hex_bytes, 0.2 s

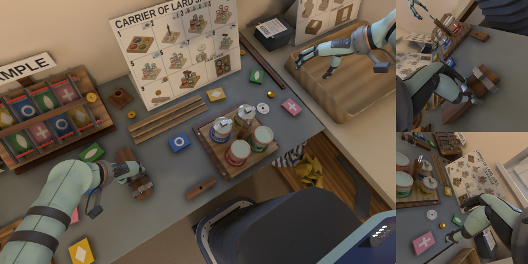R 357 445 405, 0 100 0, -91 0 41, 68, tips 13 -1 104, 18 79 106, 3 80 105. L -153 618 129, 0 100 0, -84 0 -55, 17, tips 13 -19 104, 13 -60 106, 5 -37 62. Base. Camera 656, 5 91 41, 100 -6 0

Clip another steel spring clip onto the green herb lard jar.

80080080080080080026D800800800800800800800800800800800800800800800DE97FE7BD8008038437F3800800800800800800
